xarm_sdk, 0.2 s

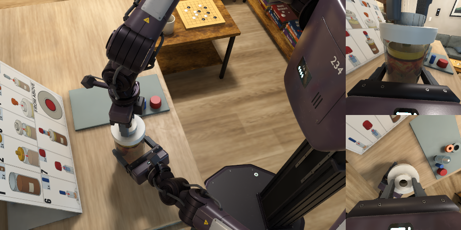R 537 -62 176, 0 0 -100, -29 -96 0, 46. L 538 -63 59, 54 -82 -20, -83 -55 0, 85. Base. Camera 513 390 884, -12 -55 -83, -99 12 6
right.set_servo_cartesian([537.2, -61.5, 175.6, -180.0, 0.2, -16.7])
right.set_gripper_position(358)
left.set_servo_cartesian([537.9, -62.8, 59.2, -180.0, -78.3, -56.6])
left.set_gripper_position(660)
base.move(0.0, 0.0, 0.0)

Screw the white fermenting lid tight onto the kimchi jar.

right.set_servo_cartesian([536.3, -61.1, 171.9, -180.0, 0.3, -42.2])
right.set_gripper_position(282)
left.set_servo_cartesian([538.1, -63.3, 59.5, -179.9, -78.0, -56.6])
left.set_gripper_position(587)
base.move(-0.1, 0.0, 0.0)
